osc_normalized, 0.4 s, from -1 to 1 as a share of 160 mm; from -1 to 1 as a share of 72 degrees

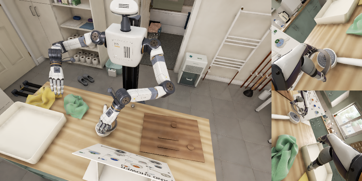R 540 -291 193, 40 -6 -91, 69 68 26, 96, tips 15 -12 123, 21 106 124, 4 106 125, -13 107 122, -28 104 102. L 637 65 93, -2 -6 -100, -84 54 -1, 96, tips 14 15 122, 21 -107 124, 4 -107 125, -12 -105 122, -28 -101 104. Base. Camera 1016 312 845, -67 -15 -73, -25 97 4

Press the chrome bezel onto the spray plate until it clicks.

[0.000, 0.000, 0.000, 0.000, 0.000, 0.000, -1.00, 0.000, 0.000, 0.000, 0.000, 0.000, 0.000, 0.000, 0.000, 0.000, 0.000, 0.000, 0.000, 0.000, 0.000, 0.000, 0.006, -0.173, -0.103, -0.005, -0.002, -0.003, -0.94, 0.000, 0.000, 0.000, -0.006, -0.006, 0.000, 0.000, 0.000, 0.000, 0.000, 0.000, 0.000, 0.000, 0.000, 0.000, 0.000, 0.000, 0.000]
